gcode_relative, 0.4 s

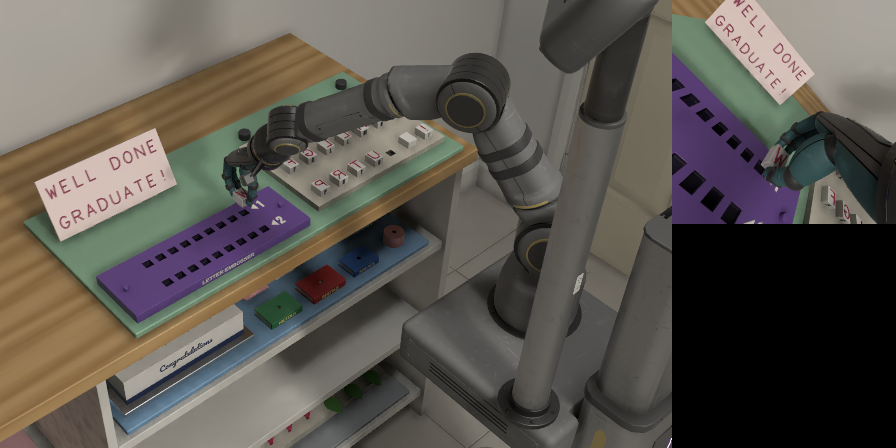R 536 221 71, 0 0 -100, 100 3 0, 24, tips 13 20 104, 18 56 105, 4 57 105. Base. Camera -519 987 1146, 55 -51 -66, -66 -75 3

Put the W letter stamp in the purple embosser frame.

G91 G1 X-0.1 Y0.0 Z-4.5 A0.0 B0.0 C0.0 S9.3
